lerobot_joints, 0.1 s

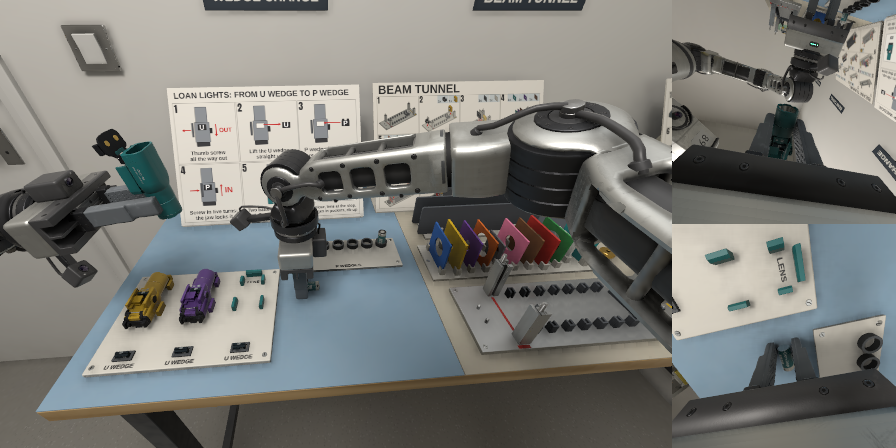R joints 96 7 -107 76 -79 76 -21, 470 13 12, -1 0 -100, 100 -3 -1, 22. L joints 42 59 -37 94 161 -68 98, 441 174 218, -1 -99 12, 100 -1 0, 28. Torso joints 368. Base. Camera 127 -10 396, 80 -9 -59, -11 -99 0
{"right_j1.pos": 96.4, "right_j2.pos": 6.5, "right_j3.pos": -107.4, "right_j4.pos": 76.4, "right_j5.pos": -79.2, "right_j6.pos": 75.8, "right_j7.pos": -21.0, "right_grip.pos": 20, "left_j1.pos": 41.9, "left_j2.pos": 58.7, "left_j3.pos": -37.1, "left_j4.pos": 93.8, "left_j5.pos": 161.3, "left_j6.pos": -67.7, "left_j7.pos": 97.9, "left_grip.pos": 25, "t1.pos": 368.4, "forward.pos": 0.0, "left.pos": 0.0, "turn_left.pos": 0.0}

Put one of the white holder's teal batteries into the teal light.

{"right_j1.pos": 96.2, "right_j2.pos": 6.5, "right_j3.pos": -107.5, "right_j4.pos": 76.2, "right_j5.pos": -79.3, "right_j6.pos": 75.5, "right_j7.pos": -21.1, "right_grip.pos": 20, "left_j1.pos": 42.0, "left_j2.pos": 58.7, "left_j3.pos": -37.1, "left_j4.pos": 93.7, "left_j5.pos": 161.3, "left_j6.pos": -67.7, "left_j7.pos": 97.9, "left_grip.pos": 0, "t1.pos": 368.3, "forward.pos": 0.0, "left.pos": 0.0, "turn_left.pos": 0.0}
